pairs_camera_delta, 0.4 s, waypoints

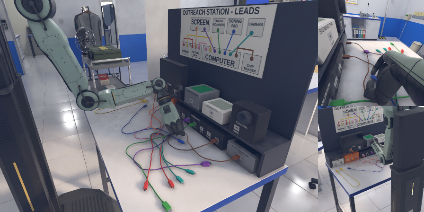R 118 130 973, 47 80 36, -4 43 -90, 9, tips 22 36 129, 23 76 131, 8 52 89, -13 48 80. Camera 566, -1 -91 -42

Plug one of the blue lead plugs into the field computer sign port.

position x=-34 y=+10 z=-2 rotation rx=-0.4 ry=+24.8 rz=+12.2 grip=+1 thumb thumb_x=+0 thumb_y=-1 thumb_z=+0 index index_x=+0 index_y=+1 index_z=+0 middle middle_x=-1 middle_y=+0 middle_z=+0 ring ring_x=+0 ring_y=+0 ring_z=+0
